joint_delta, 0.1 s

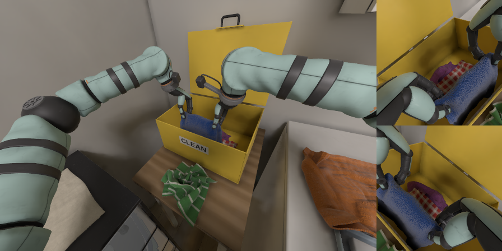R joints 120 32 -74 76 119 -96 115, 577 82 205, -30 29 -91, 93 -10 -35, 8, tips 13 30 104, 17 50 104, 3 52 105. L joints 109 67 -73 79 138 -95 51, 608 201 207, -42 -11 -90, -86 36 35, 6, tips 14 -31 104, 18 -49 105, 3 -49 105. Torso joints 123. Base. Head 20 22. Camera 241 33 476, 72 32 -62, 33 -94 -10

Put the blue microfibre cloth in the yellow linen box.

R492502500508510503505492t501515494i500492498m500494498 L496501494506509491507494t500485494i499510496m500505498 B500500500 E500500
